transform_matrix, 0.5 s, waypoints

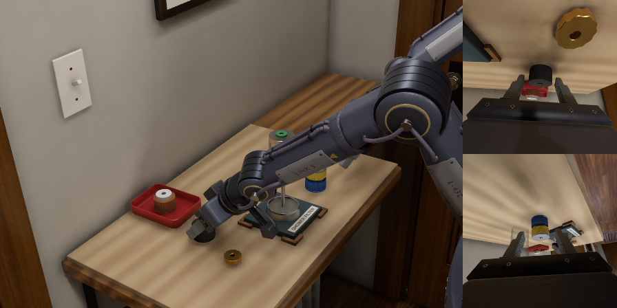R 459 -69 944, 44 47 -76, -72 69 0, 61. L 631 229 902, 64 -14 -76, 22 98 0, 61. Camera 92 1058 1627, 43 -76 -50, -88 -47 -5
right matrix: -0.529 -0.723 0.444 0.459 -0.551 0.691 0.468 -0.069 -0.646 0.003 -0.764 0.944; gripper: 0.061
left matrix: -0.738 0.216 0.640 0.631 0.161 0.976 -0.144 0.229 -0.656 -0.004 -0.755 0.902; gripper: 0.061

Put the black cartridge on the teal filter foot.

right matrix: -0.532 -0.717 0.450 0.459 -0.546 0.697 0.465 -0.069 -0.647 0.002 -0.763 0.944
left matrix: -0.740 0.212 0.638 0.635 0.158 0.977 -0.141 0.228 -0.654 -0.003 -0.757 0.898; gripper: 0.042
